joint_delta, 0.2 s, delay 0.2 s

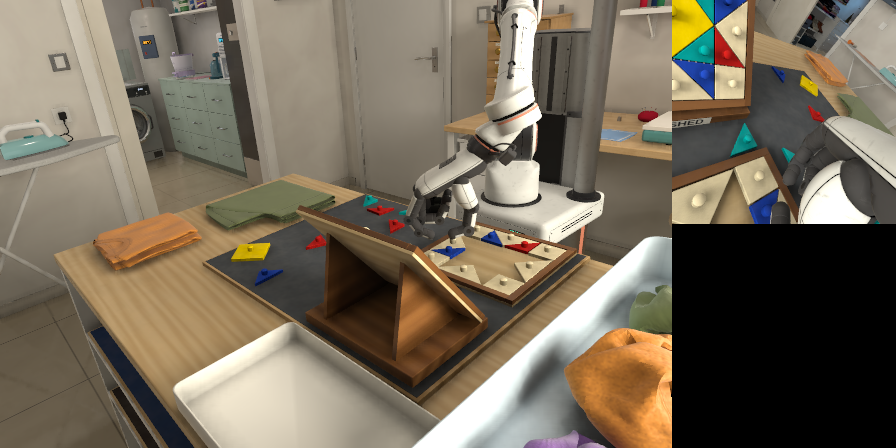R joints -33 8 113 -62 74 85, 547 159 52, 0 1 -100, 62 -78 -1, 11, tips 24 44 154, 24 91 157, 8 62 105, -14 58 93, -31 55 84. Torso joints 372. Base. Camera 1250 775 510, -53 -75 -40, -79 61 -10

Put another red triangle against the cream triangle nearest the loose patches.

R594548431495554500499t500500500i500499500m500500501r500500500l500500500 B500500500
